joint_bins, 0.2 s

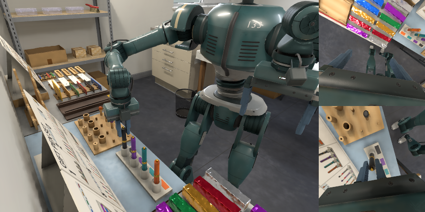R joints 59 48 -69 104 -110 92 -12, 440 -221 901, -1 0 -100, -90 44 1, 20. L joints 107 54 -91 121 -74 96 -112, 371 200 1101, 0 0 -100, 0 -100 0, 110. Torso joints 439. Base. Camera 837 224 1355, -70 -51 -51, -60 80 2

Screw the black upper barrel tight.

133 130 121 129 131 123 44 46 128 128 128 128 128 128 128 255 128 128 128 128
